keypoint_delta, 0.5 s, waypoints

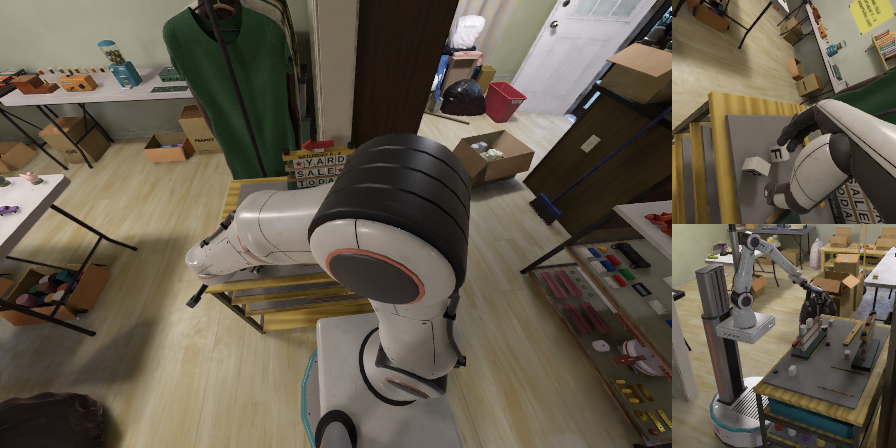R -298 659 353, 23 94 24, -75 1 66, 65, tips 21 23 176, 33 109 178, 9 110 178, -14 57 94, -30 55 84. Base. Head -6 53. Camera 798, 0 80 60, 100 0 0

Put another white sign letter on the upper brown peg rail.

R497532497497500524488500497t500501500i500500500m500499500r500500500l501500500 B500500500
